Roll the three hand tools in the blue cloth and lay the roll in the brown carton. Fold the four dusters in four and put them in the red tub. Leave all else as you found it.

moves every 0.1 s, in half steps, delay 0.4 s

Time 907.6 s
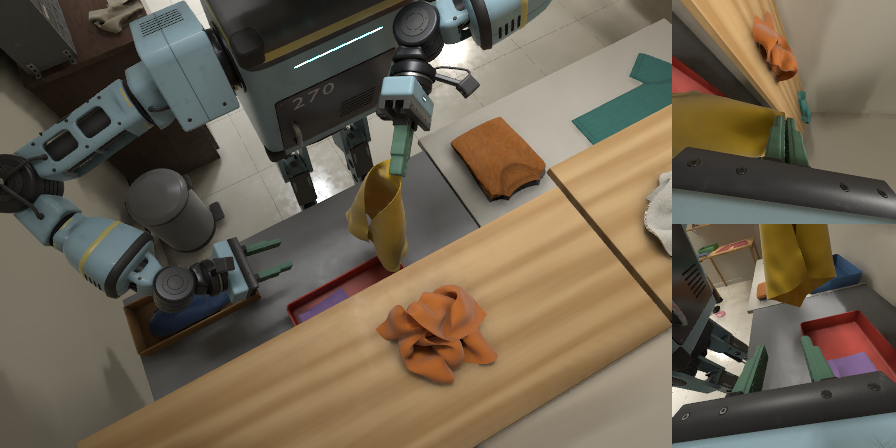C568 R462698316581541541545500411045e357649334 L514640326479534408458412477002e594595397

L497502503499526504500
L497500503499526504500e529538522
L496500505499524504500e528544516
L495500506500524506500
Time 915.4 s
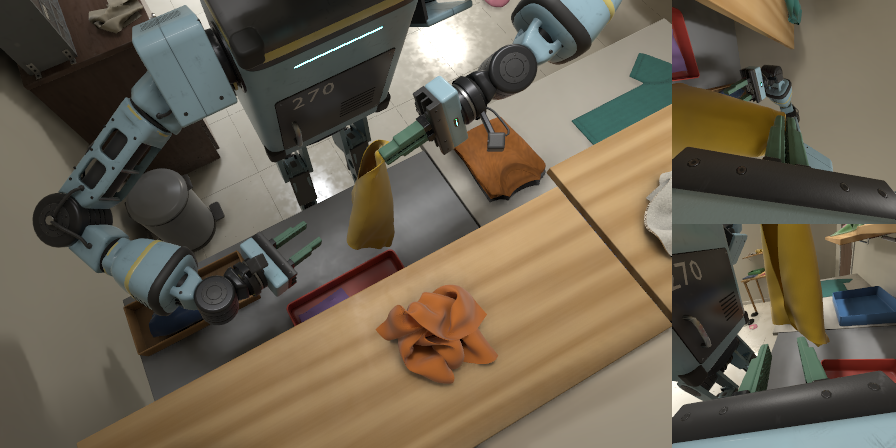C568 R477689324573522565567500425035e369668325 L509640334416526453465407511002e607602412

hold
hold
hold
hold
hold
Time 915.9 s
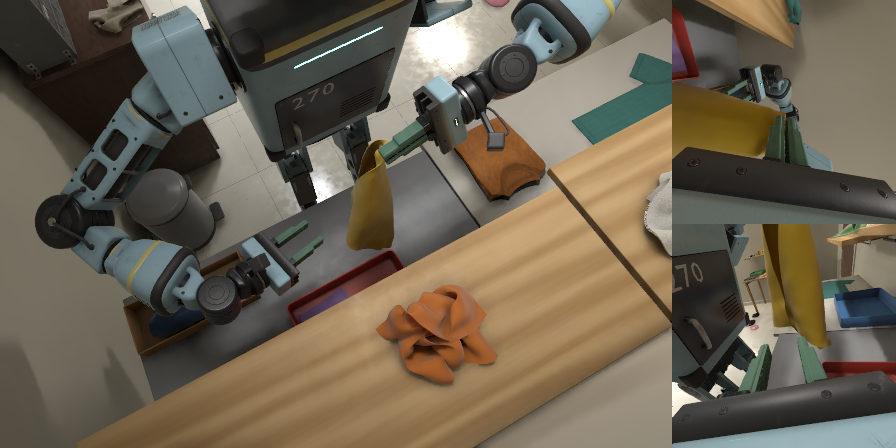C568 R478689324573522565567500425035e370669325 L509640334416526453465407511002e607602412

hold
R502500501500498500500
R510506506501494498500
R521514510501488498500
R525516513501486498500
R525514513504486498500
R524512515504486498500
R524512515503486497500
R524510515501486498500
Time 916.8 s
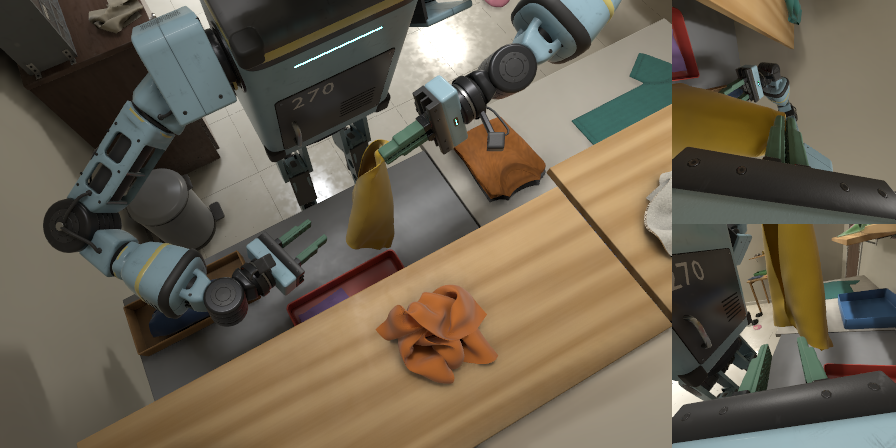C568 R480690325570521569570500429035e373672323 L509640334416526453465407511002e608602412

R522510514501486498500
R523508516
R523508516500496500500
R520506520
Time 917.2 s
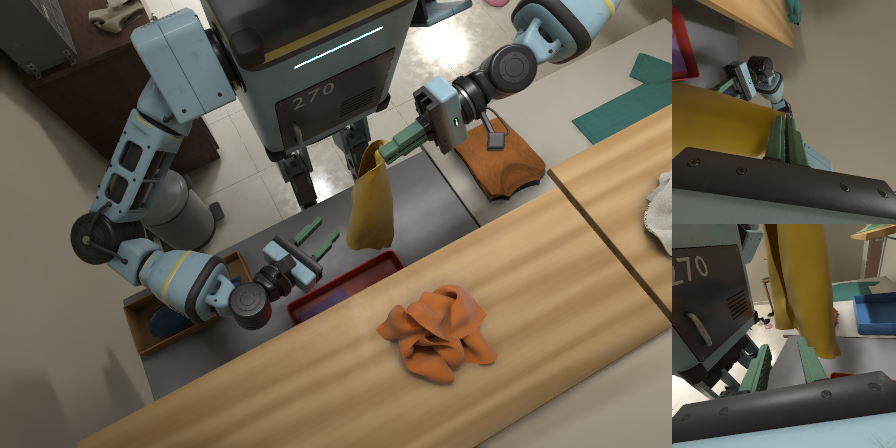C568 R485693328563518575577501436035e382679320 L509640334416526453465407511002e607602412

R519506524e508504499
R517506527e506504500
R517504527e504508501
R516506531e505510504
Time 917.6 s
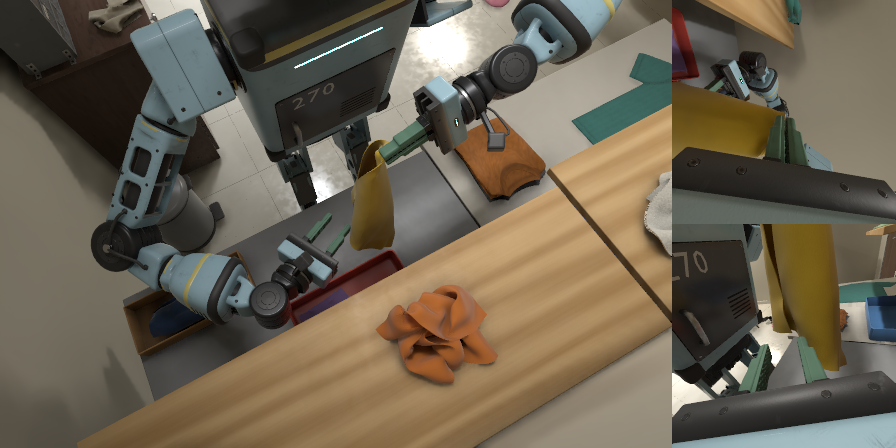C568 R490695332557517581582500443035e388683318 L509640334416526453465407511002e608602412

R514502530e505506504
R509500518e502504501
Re500502500
hold
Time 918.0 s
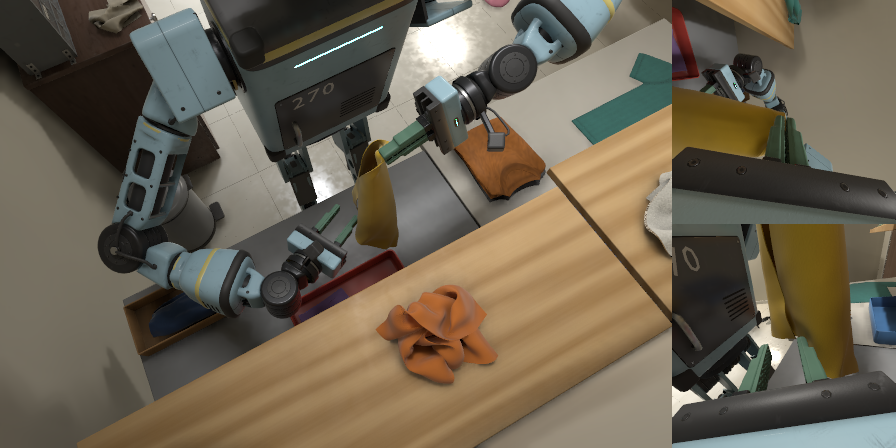C568 R494696337556517581582500443035e390685318 L509640334416526453465407511002e608602412

hold
hold
hold
hold
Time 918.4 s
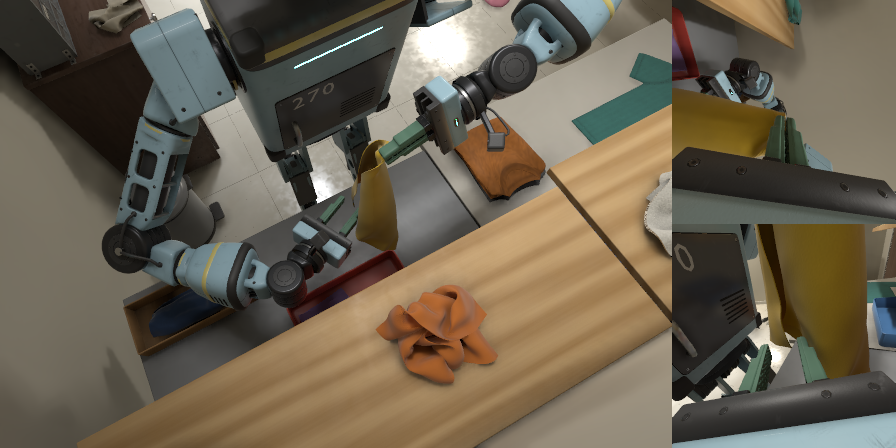C568 R496697342556517581582501443035e391686319 L509640334416526453465407511002e608602412

hold
hold
hold
hold
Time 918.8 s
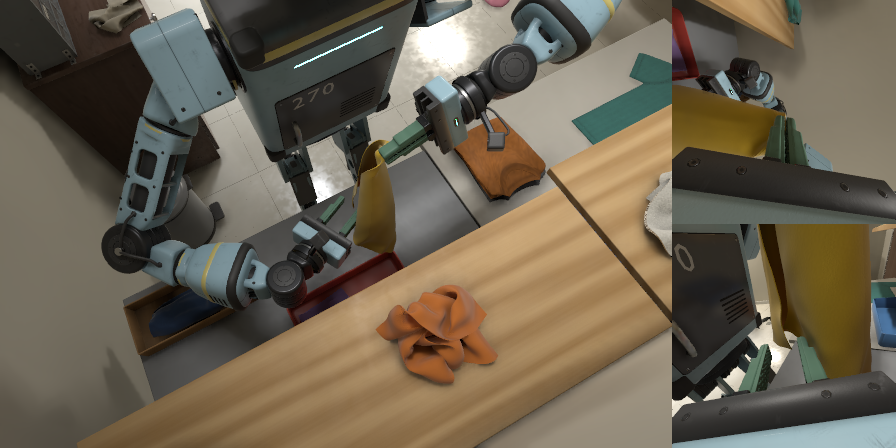C568 R496696341556517581582500443035e391686319 L509640334416526453465407511002e608602412

hold
hold
hold
hold
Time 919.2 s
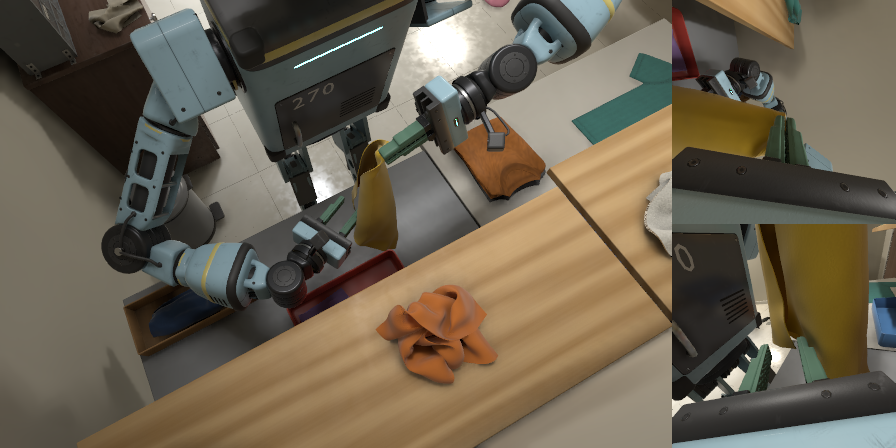C568 R496696341556517581582500443035e391686319 L509640334416526453465407511002e608602412

hold
hold
hold
hold
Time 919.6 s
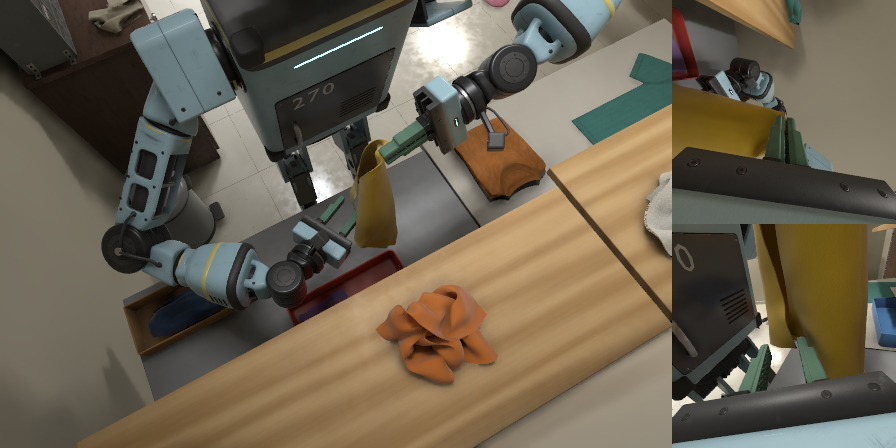C568 R496696341556517581582500443035e391686319 L509640334416526453465407511002e608602412

hold
hold
hold
hold
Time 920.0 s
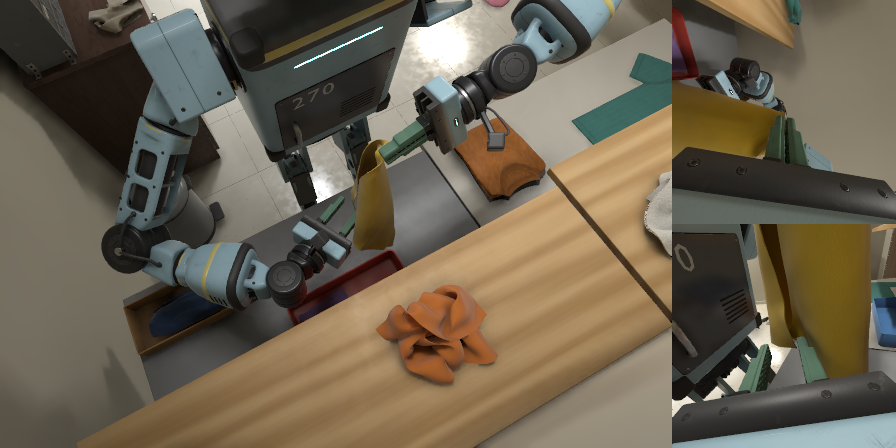C568 R496696341556517581582500443035e391686319 L509640334416526453465407511002e608602412

hold
hold
hold
hold
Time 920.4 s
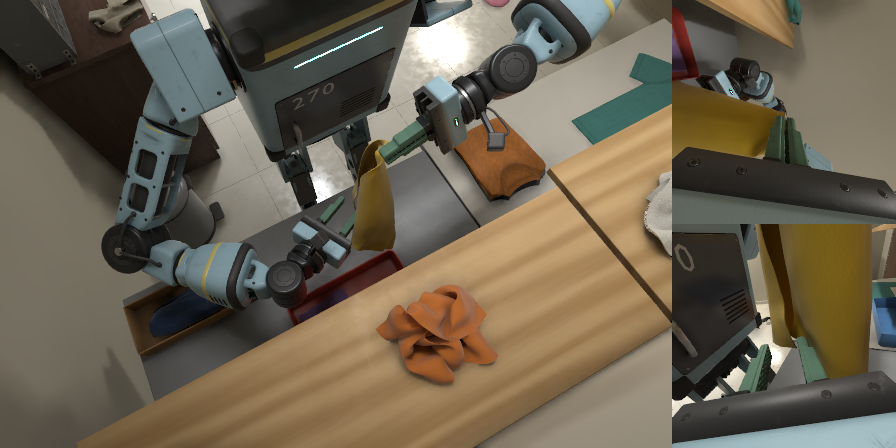C568 R496696341556517581582500443035e391686319 L509640334416526453465407511002e608602412

hold
hold
hold
hold
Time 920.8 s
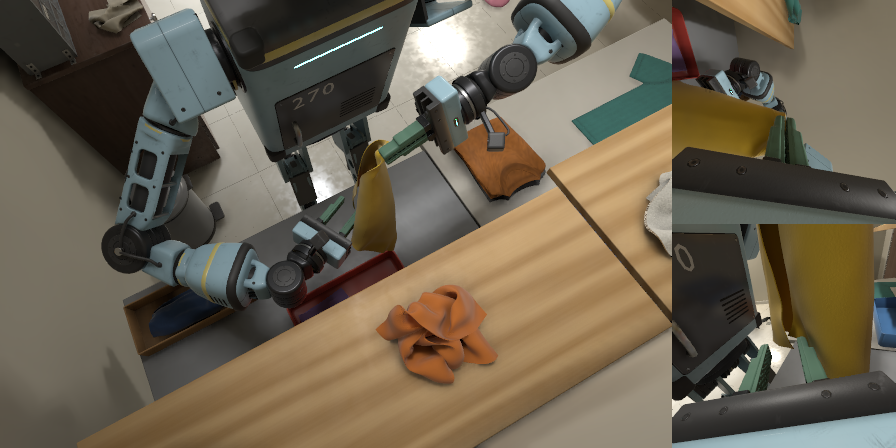C568 R496696341556517581582500443035e391686319 L509640334416526453465407511002e608602412

hold
hold
hold
hold
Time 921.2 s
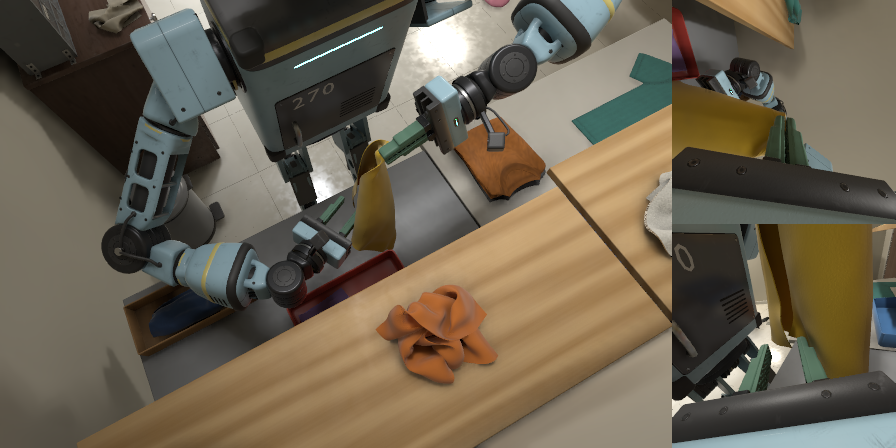C568 R496696341556517581582500443035e391686319 L509640334416526453465407511002e608602412

hold
hold
hold
hold
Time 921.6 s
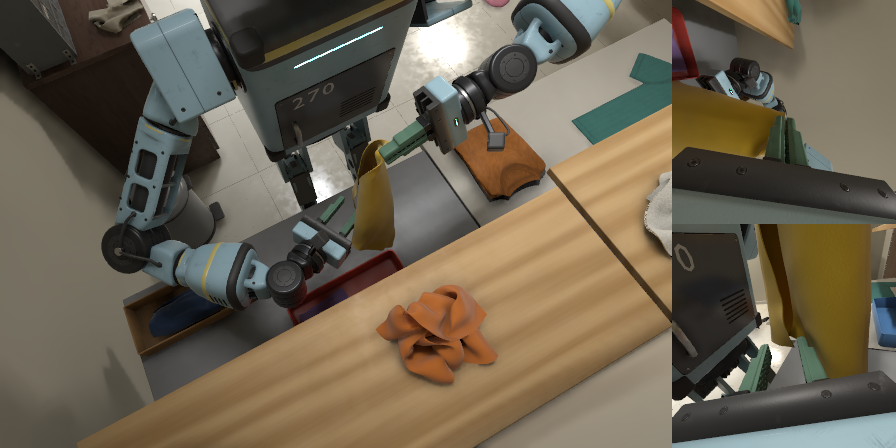C568 R496696341556517581582500443035e391686319 L509640334416526453465407511002e608602412

hold
hold
hold
R482492477501504498495
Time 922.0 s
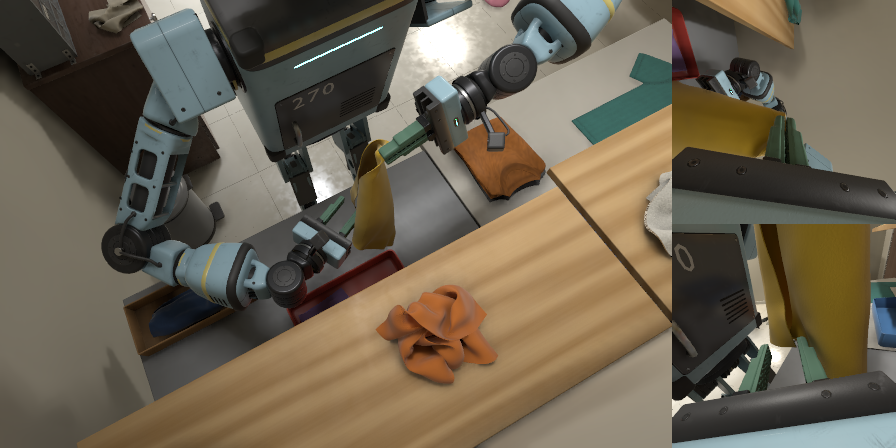C568 R496696341556517581582500443035e391686319 L509640334416526453465407511002e608602412

R466484456501506498500
R466478456500506500496
R476474467500506500500
R487470481500508500500
R495466493500510500500
R500460497500512500500e476474501
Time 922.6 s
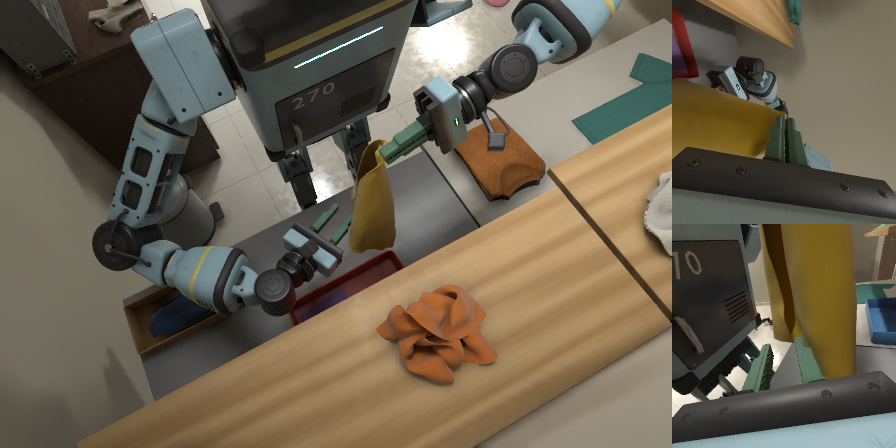C568 R492694335559516579580500440026e388684319 L509640334416526453465407511002e608602412

R501454498501512498500e477472499
R500450500501512498500
R499446502501512498500
R499438504501512498500
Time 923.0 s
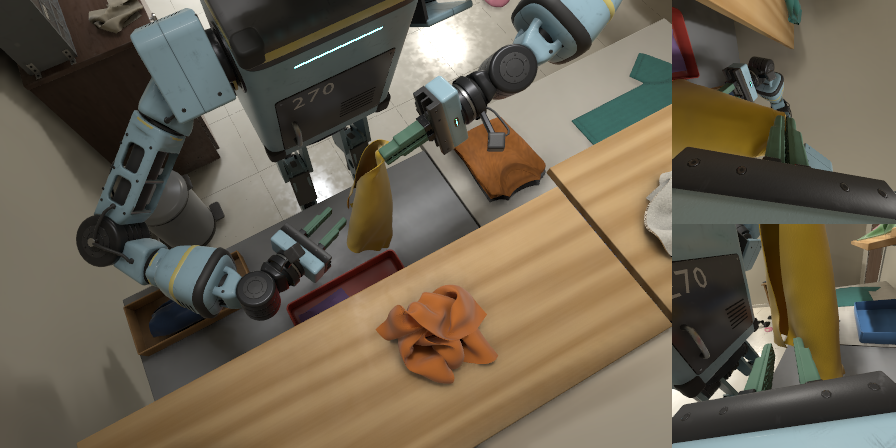C568 R489687332564516575576500435026e383679320 L509640334416526453465407511002e608602412

R498434506501512498500
R495430509501512498500
R495432512501512498500
R496458507
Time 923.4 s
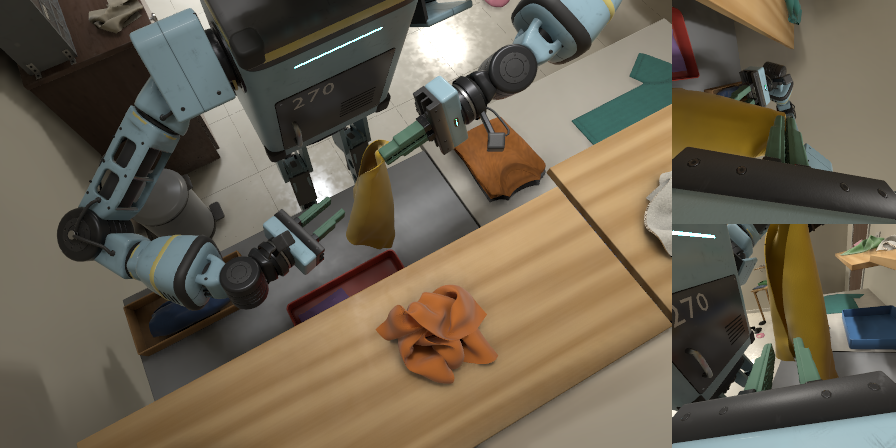C568 R489677332570516569570500429026e378673320 L509640334416526453465407511002e608602412

hold
hold
R501500498500500500500
hold
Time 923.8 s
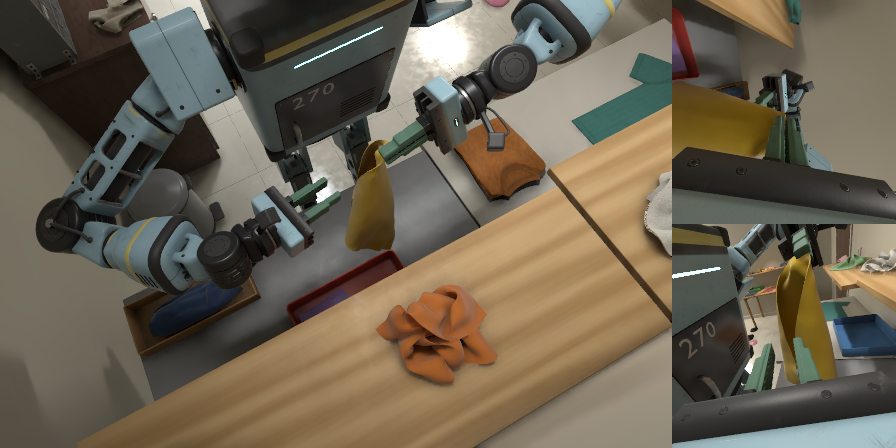C568 R488662334577515563563500423026e373666321 L509640334416526453465407511002e608602412

hold
hold
hold
hold
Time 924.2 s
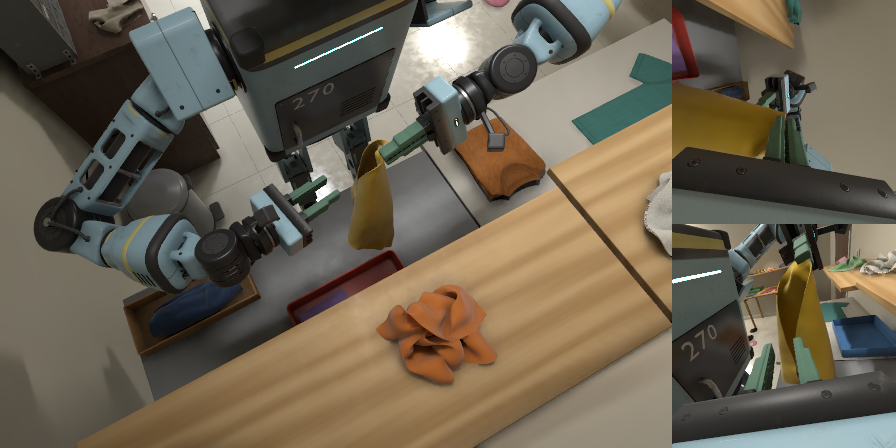C568 R488661334577515562563500422026e372666321 L509640334416526453465407511002e608602412

hold
hold
hold
hold
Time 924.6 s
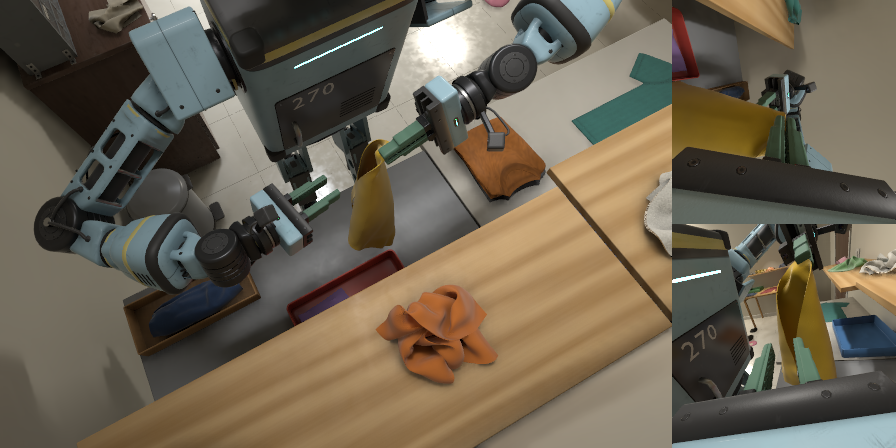C568 R488661334577515562563500422026e373666321 L509640334416526453465407511002e608602412

hold
hold
hold
hold
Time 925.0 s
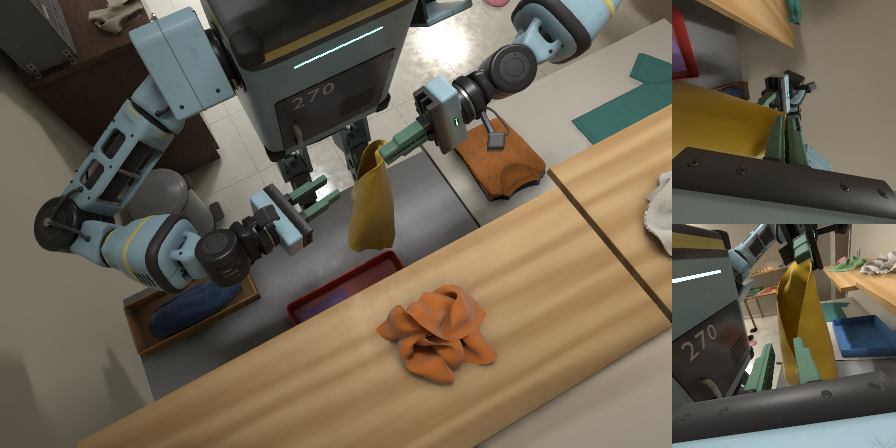C568 R488661334577515562563500422026e373666321 L509640334416526453465407511002e608602412

hold
hold
hold
hold
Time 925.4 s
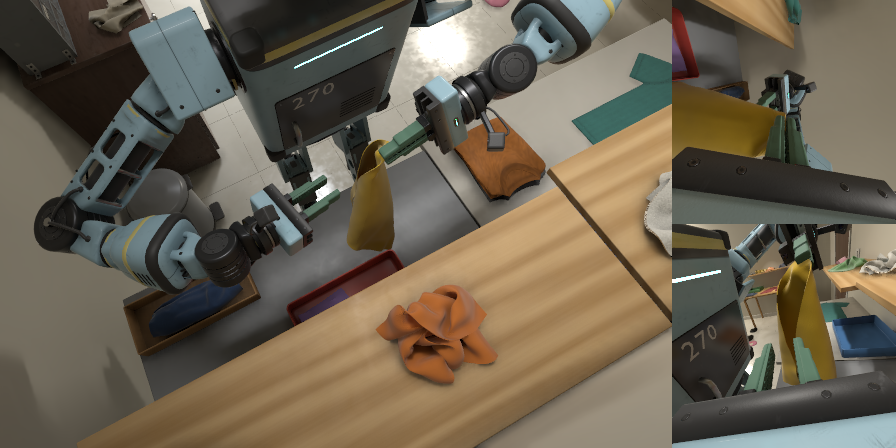C568 R488661334577515562563500422026e373666321 L509640334416526453465407511002e608602412

hold
hold
R500498503
R505494512500506500500e493488502
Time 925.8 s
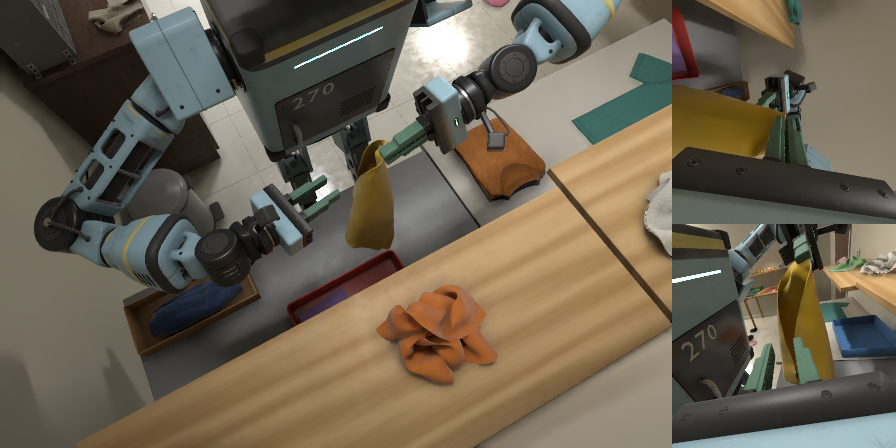C568 R488661334577515562563500422026e373666321 L509640334416526453465407511002e608602412

R512490523500512500500e490482502
R517490527500512500500e493486502
R518490525500512500500
R522492521500512500500
R523498516500510500500
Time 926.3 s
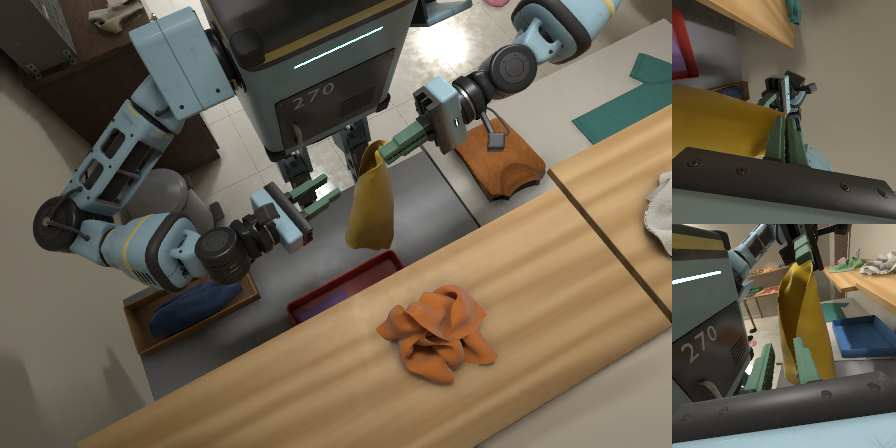C568 R488660334577515562562500422026e372665321 L509640334416526453465407511002e608602412

R524498518500506500500
R526500516
R527502515
R528500516
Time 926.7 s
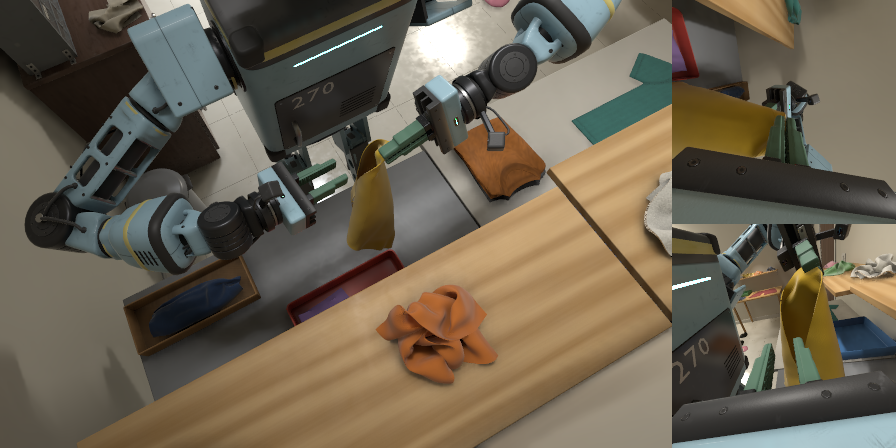C568 R493658340583515553554500416026e371663321 L509640334416526453465407511002e607602412

R528502516
R527502515
R516502509
hold
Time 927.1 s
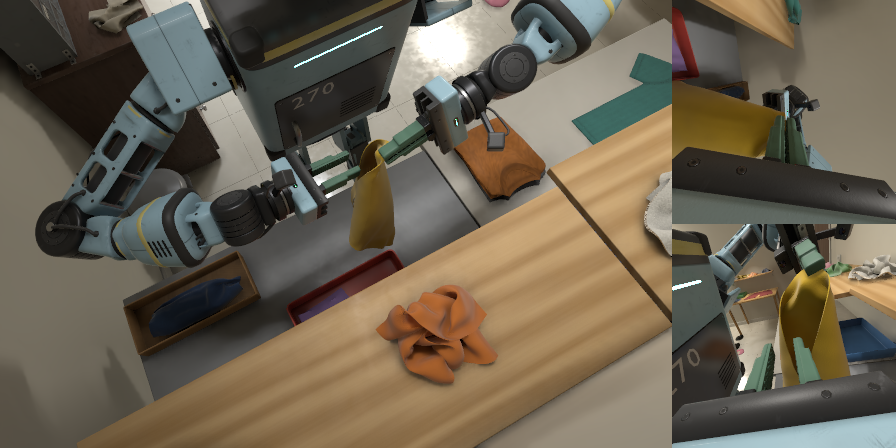C568 R499658344585515551552500414026e376665317 L509640334416526453465407511002e607602412

R500500500
hold
hold
hold
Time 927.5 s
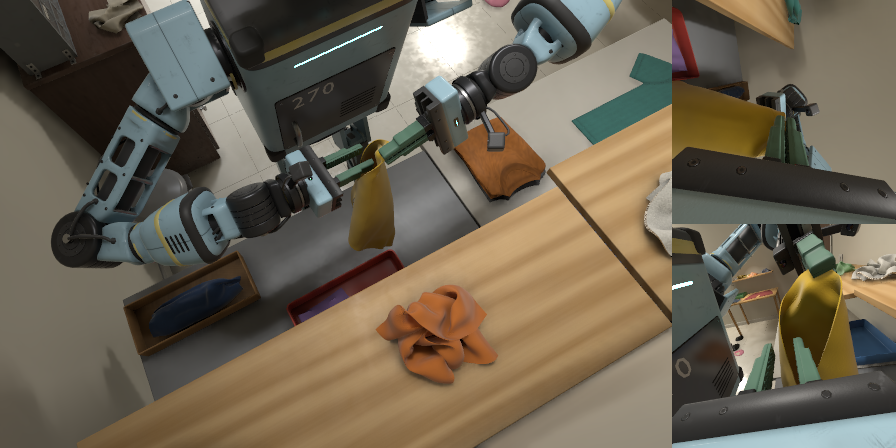C568 R504658347585515551552501414026e382666314 L509640334416526453465407511002e607602412

hold
hold
hold
hold
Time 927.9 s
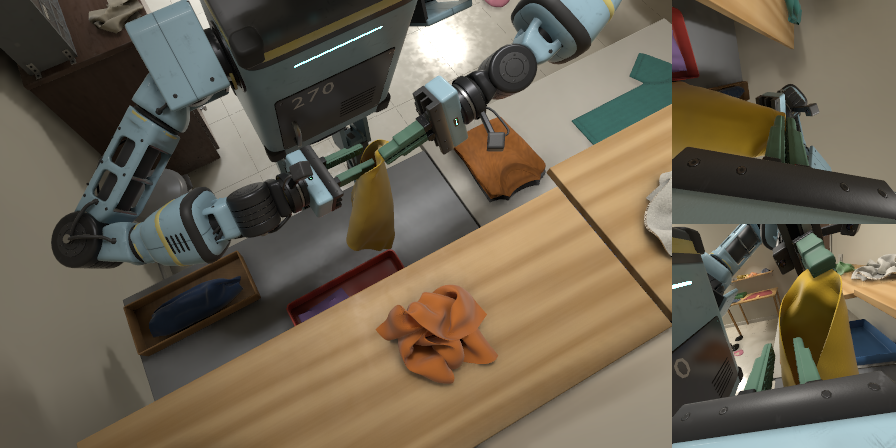C568 R504658347585515551552500414026e382666314 L509640334416526453465407511002e607602412

hold
hold
hold
hold
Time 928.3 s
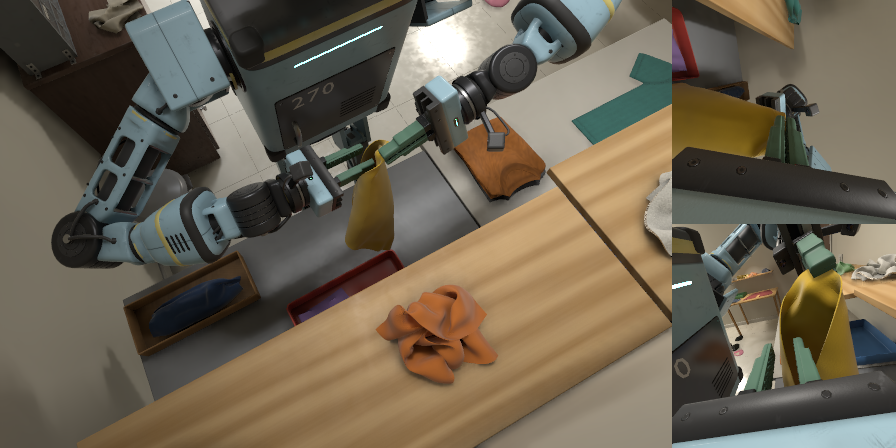C568 R504658347585515551552500414026e382666314 L509640334416526453465407511002e607602412

hold
hold
hold
hold
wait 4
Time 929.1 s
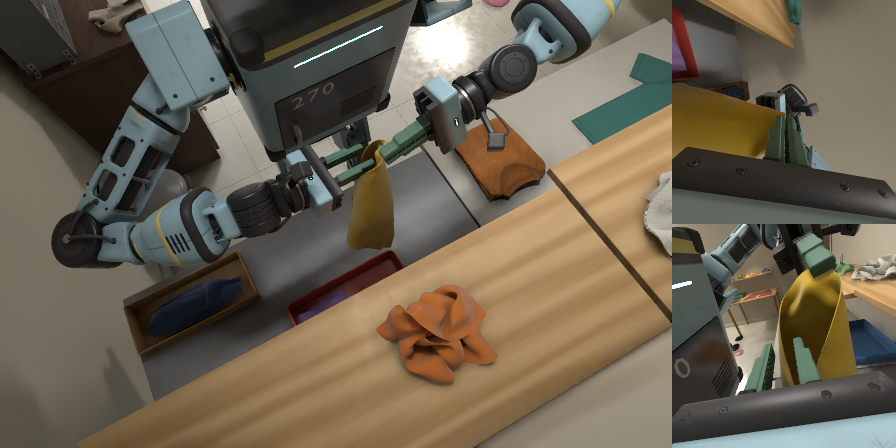C568 R504658347585515551552500414026e382666314 L509640334416526453465407511002e607602412

hold
hold
hold
hold
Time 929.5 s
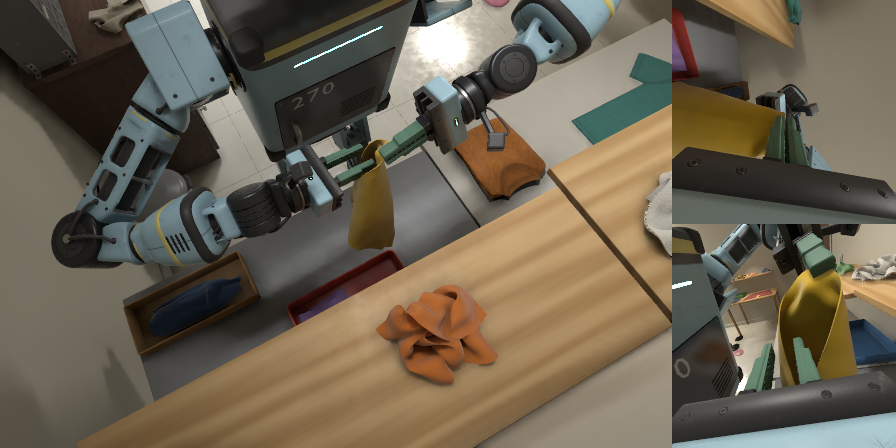C568 R504658347585515551552500414026e382666314 L509640334416526453465407511002e607602412

R500510500
R499522502
R496526502
R496526502e491504508
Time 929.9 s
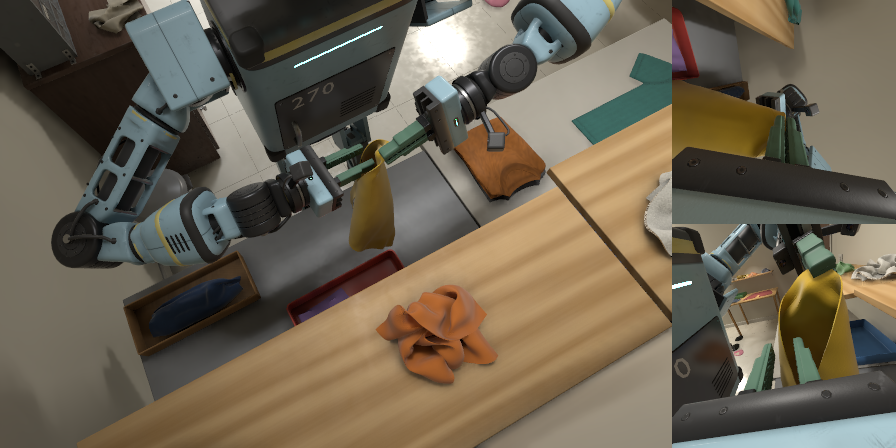C568 R504658347585515551552500414026e382666314 L509640334416526453465407511002e607602412

R496524502e492504506
R496524502e494508508
R497526500
R497524500
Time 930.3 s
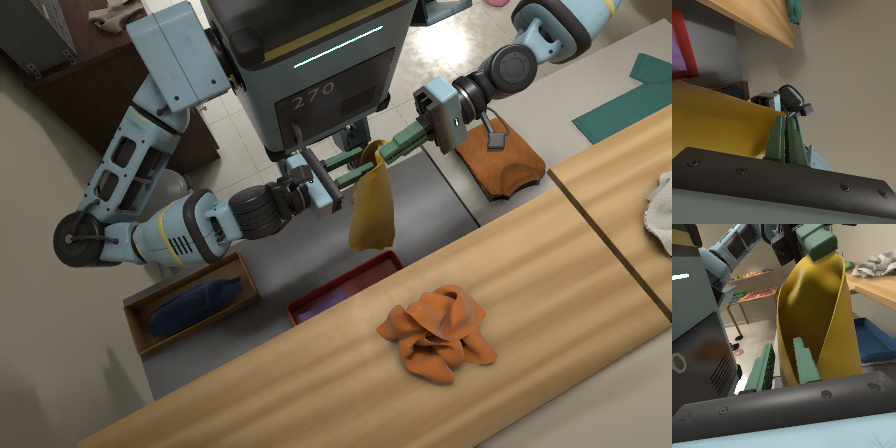C568 R504661347585515551552501414026e381668315 L509640334416526453465407511002e607602412

R494524500
R493524502
R494526500
R494526500499498502500
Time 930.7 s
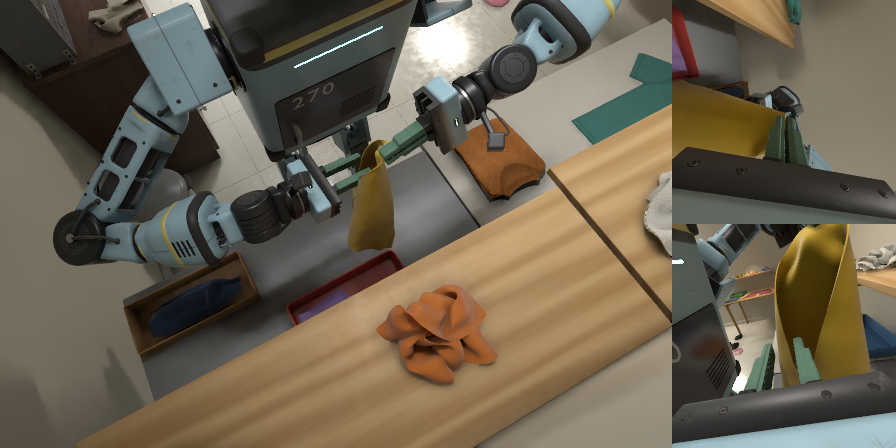C568 R503668348585515551551500414026e380670317 L509640334416526453465407511002e607602412

R493524502
R492524501500498500500
R491524498500498500500
R493524499499498502500
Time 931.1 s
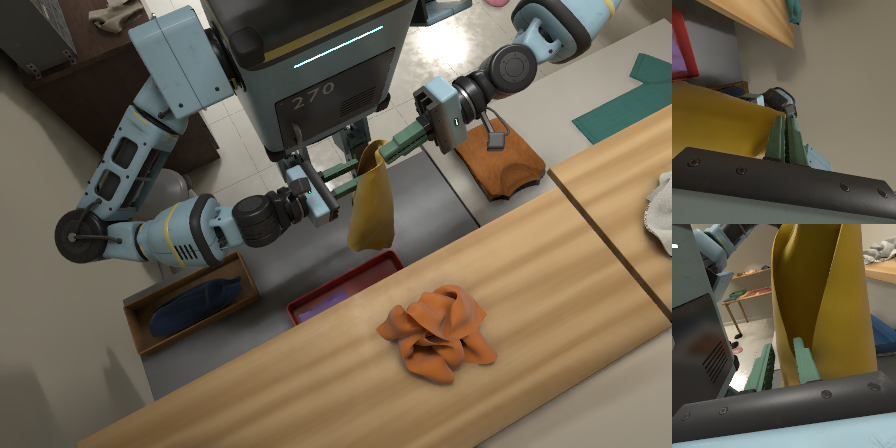C568 R502672348585515551551500414026e378672319 L509640334416526453465407511002e607602412

R492524501499496502500
R493524499
R493524499499498502500
R492524501499498502500
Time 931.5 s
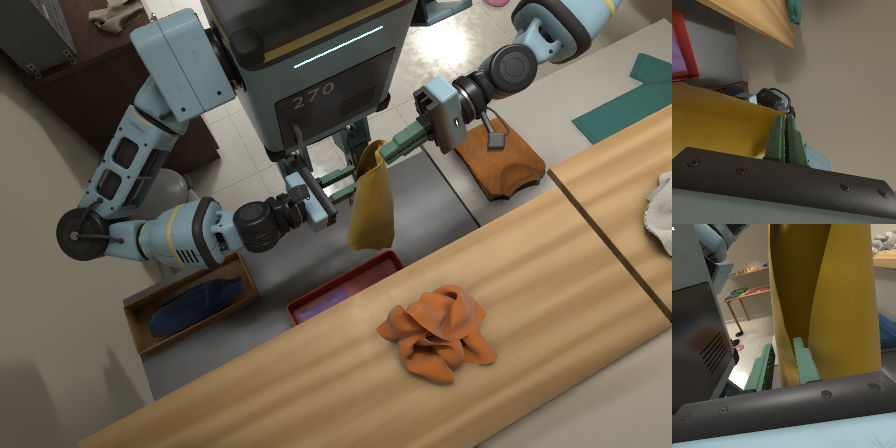C568 R500678348584515552553500415026e377674321 L509640334416526453465407511002e607602412

R491524498499496502500
R491524498e496500502
R493524499500498503500
R493522499499498502500
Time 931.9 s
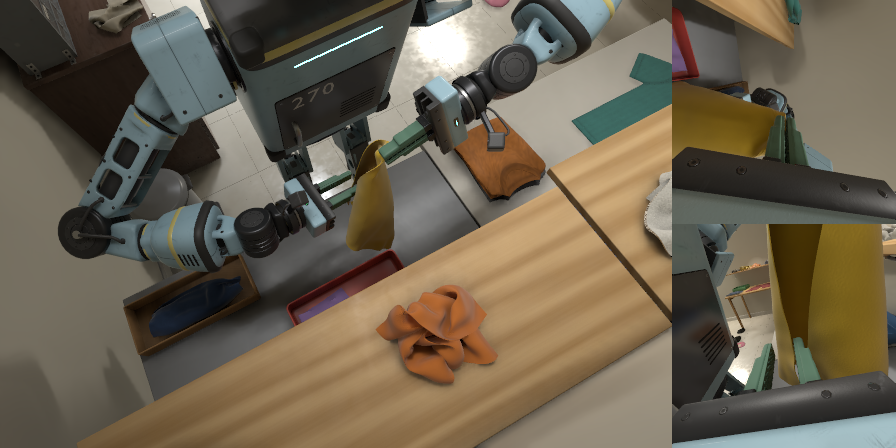C568 R498684348583516554555500416026e376676323 L509640334416526453465407511002e607602412

R494514500
hold
R500500500
hold
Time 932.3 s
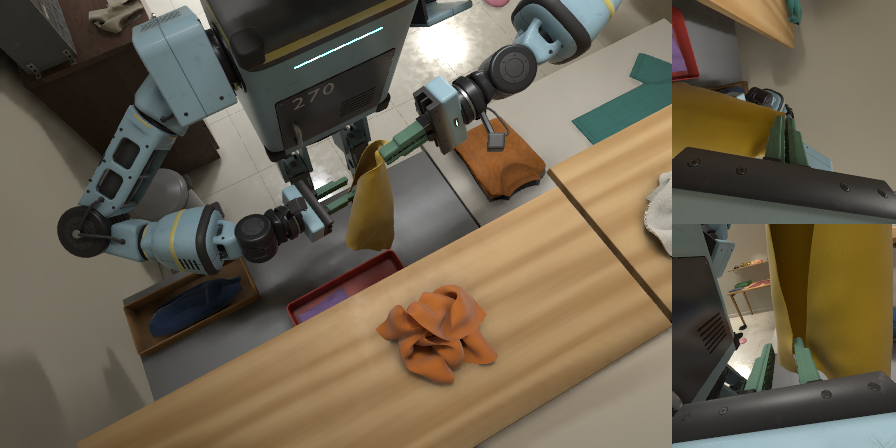C568 R497689347581518555556500417026e375676324 L509640334416526453465407511002e608602412

hold
hold
hold
hold
hold
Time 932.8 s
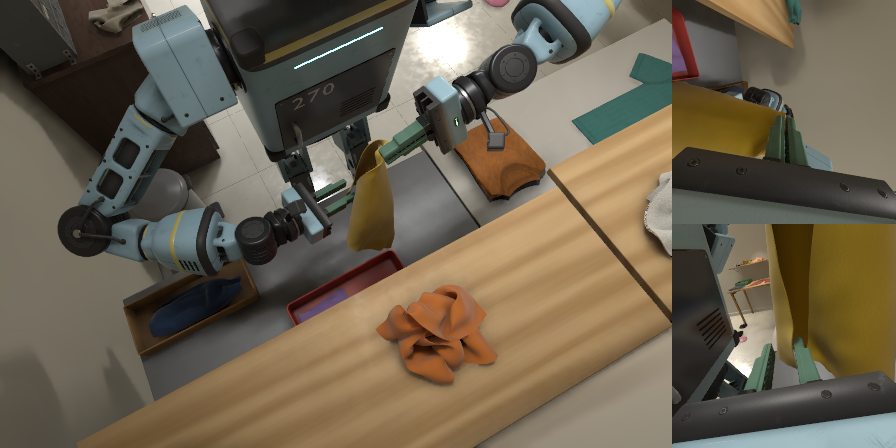C568 R496691347581518556557500418026e374677325 L509640334416526453465407511002e608602412

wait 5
R500506500504498495500
R498512499508498491500
R498514496509500489500
R498512496509500486500
R498512499509500486500
R498512499507500488500
hold
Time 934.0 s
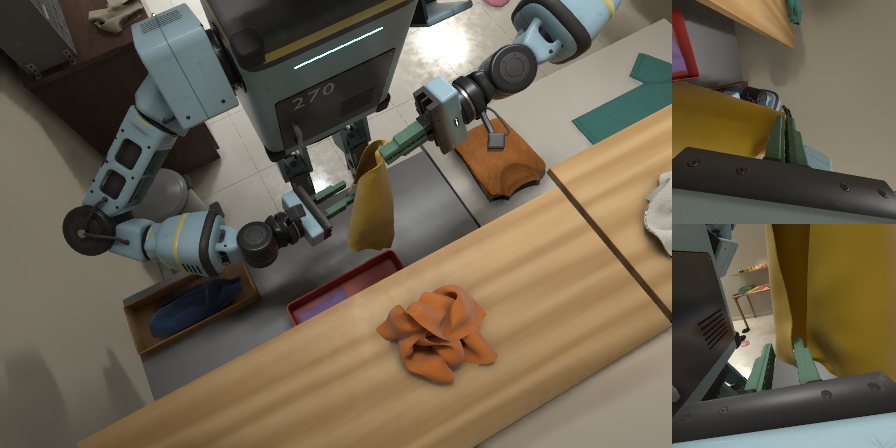C568 R496693347581512557557500418026e375679326 L509640334416526453465407511002e608602412

R498502499501502498500
hold
hold
hold
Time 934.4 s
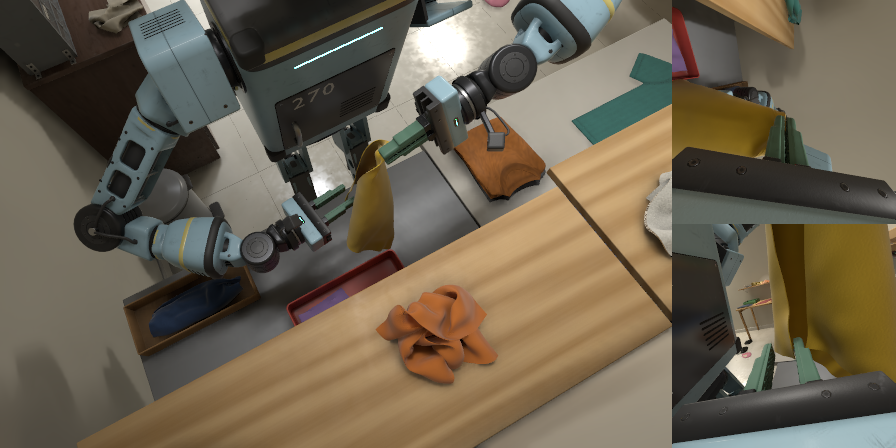C568 R495695347582501557557500418026e375685331 L509640334416526453465407511002e608602412

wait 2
R500500500500500500495
hold
R500500500500500500495
R500500500500500500495
R500500500500500500495
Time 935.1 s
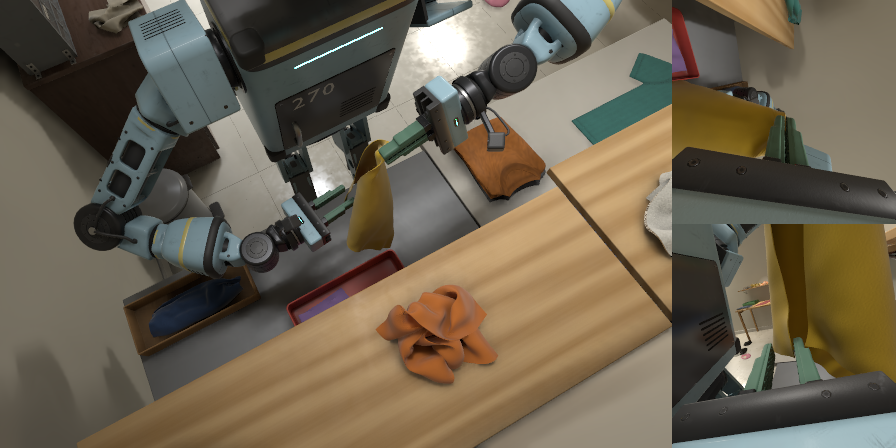C568 R495695347582501557557500418026e375685331 L509640334416526453465407511002e608602412

R500500500500500500495
R500500500500500500496
R500500500500500500497
R500500500500500500497
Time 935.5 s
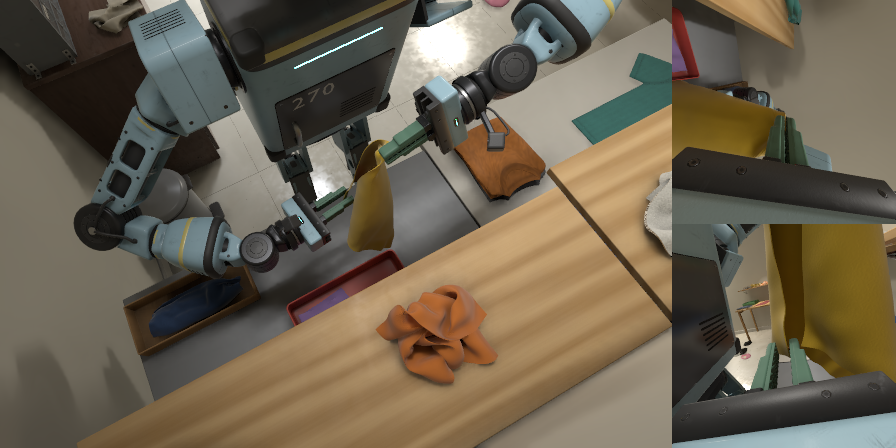C568 R495695347582501557557500418016e375685331 L509640334416526453465407511002e608602412

hold
R500500500500500500497
hold
hold
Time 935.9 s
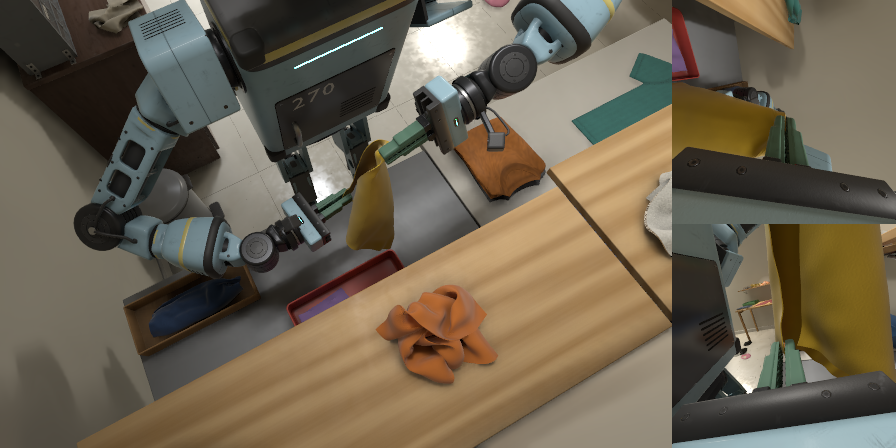C568 R495695346582501557557500418006e375685331 L509640334416526453465407511002e608602412

R500500500500498500505
hold
hold
hold
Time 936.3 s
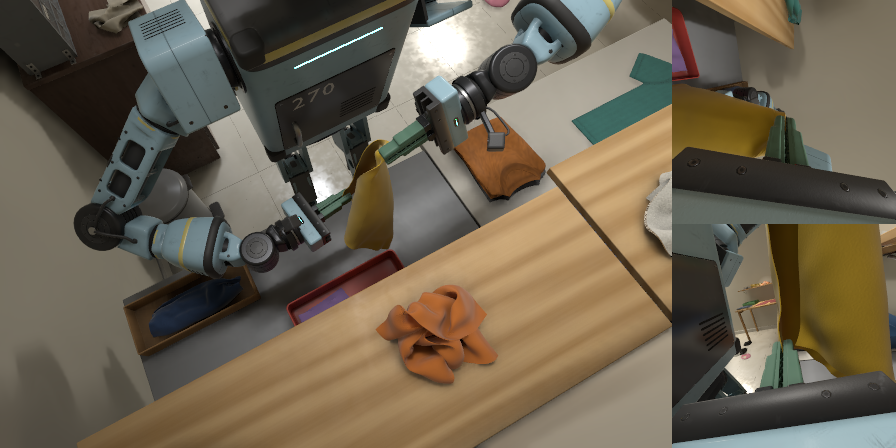C568 R495695346582501557557500418002e375685331 L509640334416526453465407511002e608602412

hold
hold
hold
hold
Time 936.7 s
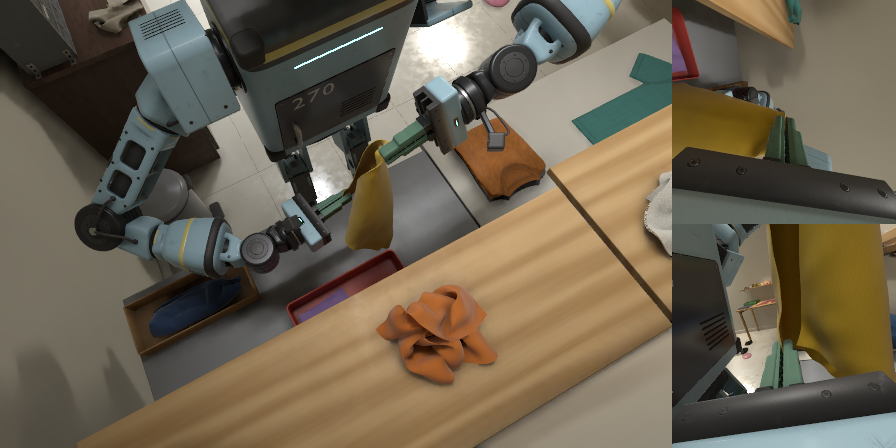C568 R495695346582501557557500418002e375685331 L509640334416526453465407511002e608602412

hold
hold
hold
hold
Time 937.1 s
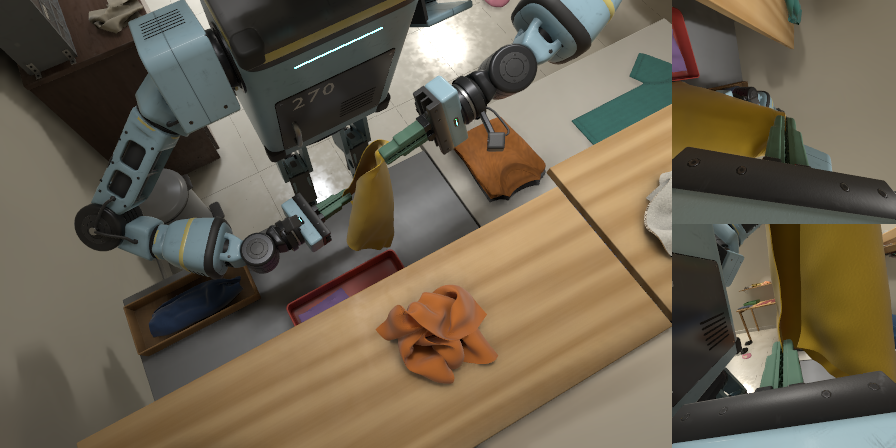C568 R495695346582501557557500418002e375685331 L509640334416526453465407511002e608602412

R495500496498502506500 L502502504505490494500
R491498489495502509500 L506506508510480488500
R488496490494502510500 L508508512513478485500
R488498490493502512500 L509510511514476483500
R489498488491500511500 L511510509514476483500
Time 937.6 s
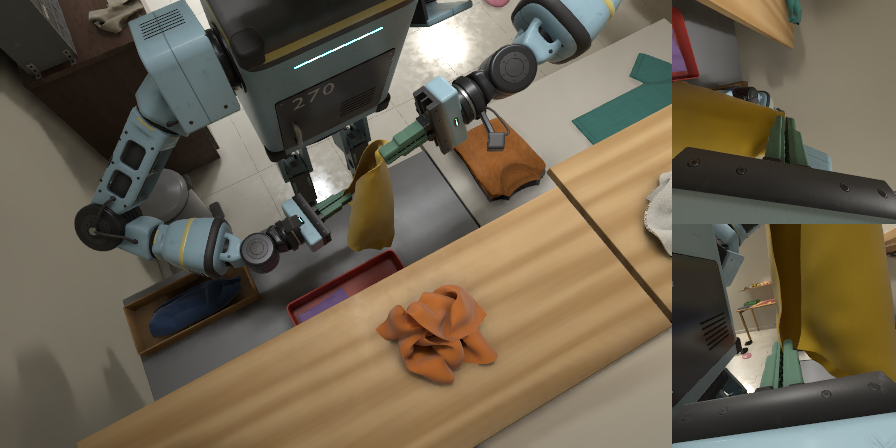C568 R495695346582501557557500418002e375685331 L509640334416526453465407511002e608602412

R489498488491500511500 L509510511514476483500
R491496489493500512500 L511512509514476483500
R491496489493502512500 L512512510513476482500
R491496489493502512500 L514514512511476483500e452450517
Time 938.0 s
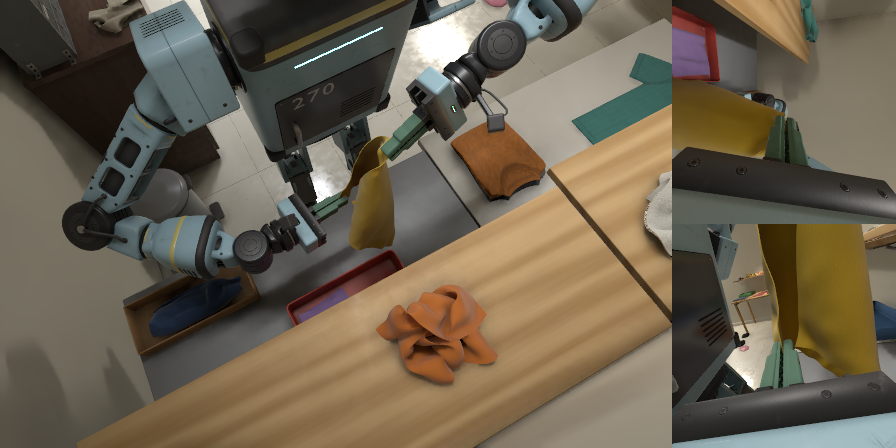C568 R493694344582510556556501417002e372680329 L511641336428539443455411496002e604593417

R491494489493502512500 L515514510513476485500e454458514
R493494489493500512500 L515514510514476483500e455462510
R493496489493500512500 L515514510514478483500e459470505
R493494489491502511500 L516512509514478483500e470480498
